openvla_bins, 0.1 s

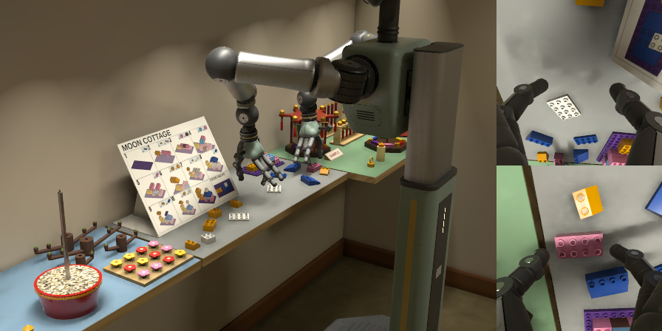R 255 -31 2511, 14 97 21, -57 25 -78, 69, tips 0 -44 145, 23 103 129, 0 43 147, -23 103 129. L 13 45 2224, 7 91 41, -84 -17 52, 70, tips 0 45 145, 23 -103 129, 0 -43 146, -23 -102 129. Base. Camera 1603, 0 -95 -32

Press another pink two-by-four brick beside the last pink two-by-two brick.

128 128 128 128 128 128 140 128 128 128 128 128 128 128 128 128 128 128 128 118 134 115 128 128 126 143 128 128 128 128 128 128 128 128 128 128 128 128 128 128 128
